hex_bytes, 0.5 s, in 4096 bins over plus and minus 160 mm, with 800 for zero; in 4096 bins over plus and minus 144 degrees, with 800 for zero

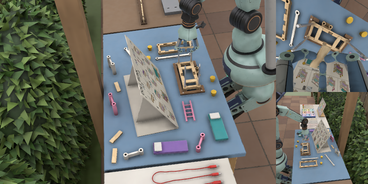R 139 990 1235, -7 100 4, 0 4 -100, 18, tips 0 -23 133, 10 9 131, -12 9 131. Base. Camera 1164, -7 71 70, 100 10 0

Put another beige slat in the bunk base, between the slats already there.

970907CF57FC8037C7F9F800800800800800800800800800800800800
